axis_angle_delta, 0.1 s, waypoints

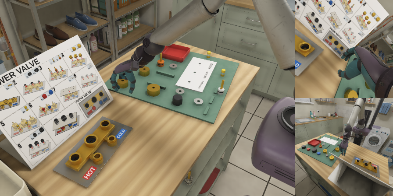R 664 87 951, -1 5 -100, 97 26 0, 42, tips 15 19 124, 24 76 125, 6 76 125, -10 40 66, -21 39 59. Base. Camera 115 682 1577, 45 -62 -64, -81 -59 0

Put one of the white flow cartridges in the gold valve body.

position: 4.5 -7.9 1.0; rotation: 0.98 0.19 0.01 2.1; gripper: 2.9; thumb: 0.1 1.4 -0.2; index: -0.1 -0.8 -0.1; middle: 0.0 -0.7 -0.1; ring: 0.0 0.0 -0.1; little: 0.0 0.0 -0.1
base: 0.0 0.0 0.0
